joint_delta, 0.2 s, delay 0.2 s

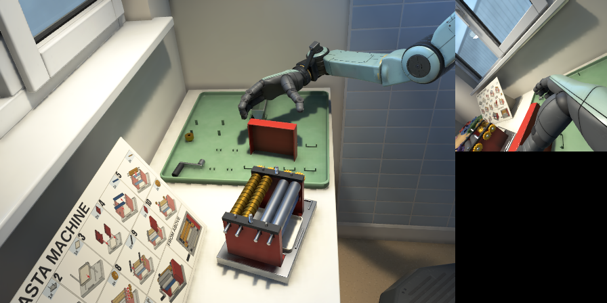R joints -7 28 53 79 -87 -17, 567 313 137, -67 71 -24, 73 69 -1, 115, tips 19 -23 141, 27 136 143, 5 137 144, -16 137 139. Torso joints 689. Base. Camera -211 913 720, 70 -40 -59, -56 -82 -11

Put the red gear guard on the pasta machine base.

R516449468608553480500t500500500i500500500m500500500r500500500
